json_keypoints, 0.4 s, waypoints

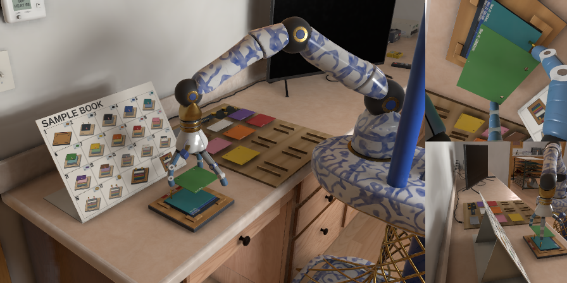R 409 446 844, -5 -1 -100, 100 0 -5, 142, tips 0 -112 126, 59 30 149, -63 32 149. Base. Camera -312 1235 1492, 57 -69 -45, -77 -64 1
{"arm": {"points": [415.3, 446.9, 963.5, 328.4, 446.2, 847.7, 490.4, 445.8, 839.7], "thumb": [0.0, -111.7, 126.2], "index": [59.4, 30.2, 149.2], "middle": [-63.4, 31.9, 148.7]}, "base": [0.0, 0.0, 0.000]}

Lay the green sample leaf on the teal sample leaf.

{"arm": {"points": [412.4, 475.9, 950.3, 330.2, 475.7, 833.4, 485.2, 475.6, 827.4], "thumb": [0.0, -111.6, 126.6], "index": [42.8, 28.1, 151.0], "middle": [-48.4, 29.3, 151.0]}}
